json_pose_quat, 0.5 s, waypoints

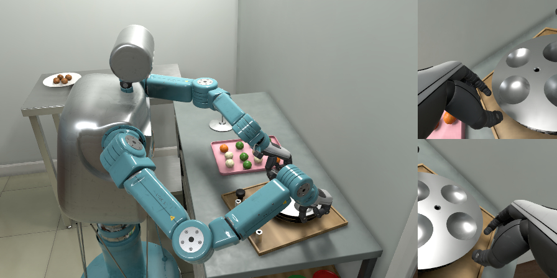R 614 -360 49, -1 12 -99, 98 19 1, 21, tips 15 22 124, 15 72 125, 6 43 75. L 581 -167 50, 4 -12 -99, -99 -15 -2, 21, tips 15 -22 124, 16 -72 126, 6 -43 74. Base. Camera 211 -1045 793, 13 83 -54, 99 -16 -2
{"right": {"position": [0.614, -0.360, 0.049], "rotation": [0.043, -0.636, -0.769, -0.042], "gripper": 0.021, "thumb": [0.015, 0.022, 0.124], "index": [0.015, 0.072, 0.125], "middle": [0.006, 0.043, 0.075]}, "left": {"position": [0.581, -0.167, 0.050], "rotation": [0.031, 0.758, -0.650, 0.054], "gripper": 0.021, "thumb": [0.015, -0.022, 0.124], "index": [0.016, -0.072, 0.126], "middle": [0.006, -0.043, 0.074]}, "base": [0.000, 0.000, 0.000]}

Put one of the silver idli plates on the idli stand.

{"right": {"position": [0.611, -0.349, 0.048], "rotation": [0.042, -0.636, -0.770, -0.043], "thumb": [0.015, 0.022, 0.125]}, "left": {"position": [0.583, -0.178, 0.048], "thumb": [0.015, -0.021, 0.125], "index": [0.015, -0.072, 0.126]}}
